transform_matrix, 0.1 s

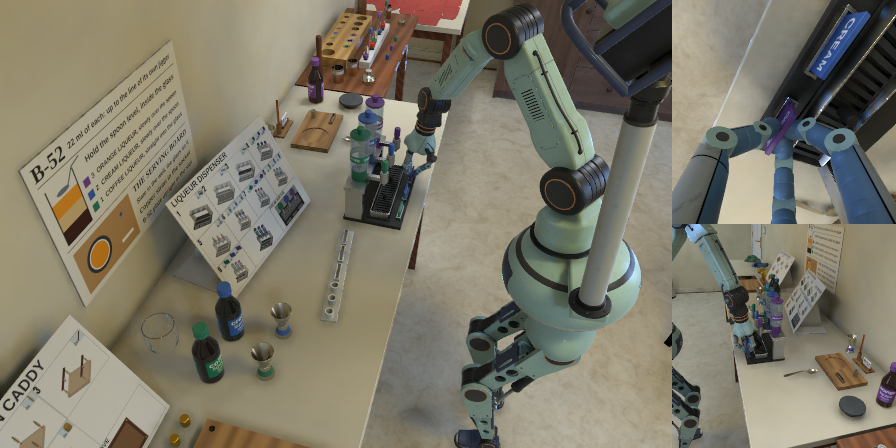R 387 -256 47, 16 3 -99, 99 1 16, 2, tips 0 -12 147, 7 4 145, -6 3 146. Base. Camera 242 1126 1094, 20 -71 -68, -96 -27 0
matrix: -0.017 0.987 0.161 0.387 0.999 0.012 0.034 -0.256 0.032 0.162 -0.986 0.047; gripper: 0.002; thumb: 0.000 -0.012 0.147; index: 0.007 0.004 0.145; middle: -0.006 0.003 0.146
base: 0.000 0.000 0.000

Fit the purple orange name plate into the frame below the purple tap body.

matrix: -0.017 0.986 0.164 0.391 0.999 0.012 0.033 -0.256 0.031 0.164 -0.986 0.044; gripper: 0.000; thumb: -0.001 0.001 0.139; index: 0.003 -0.005 0.141; middle: 0.002 -0.008 0.138
